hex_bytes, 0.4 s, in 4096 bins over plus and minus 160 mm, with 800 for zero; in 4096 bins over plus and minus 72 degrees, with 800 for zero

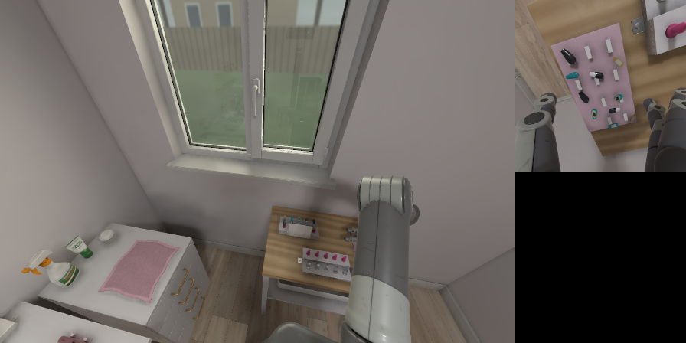R 578 826 438, 0 100 0, -84 0 54, 152, tips 0 -91 177, 30 123 159, 0 90 178, -30 123 158. Base. Camera 890, 0 62 79, 100 0 0

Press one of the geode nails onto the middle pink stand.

77D7E576A7FA8047891CA8008BC809800800800800753800800800800800800800
